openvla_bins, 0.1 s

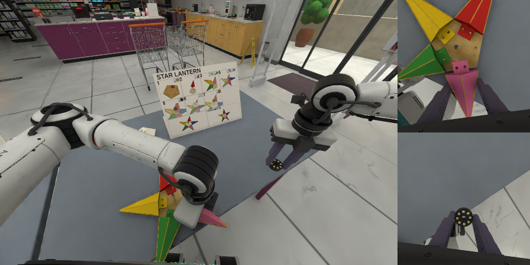R 265 103 448, 0 70 72, 96 19 -19, 42. L -3 240 408, 0 70 72, 43 -65 63, 62. Base. Camera 495, 0 -70 -72

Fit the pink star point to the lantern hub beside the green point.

128 128 128 128 128 128 56 128 129 128 128 128 128 113 128 128 128
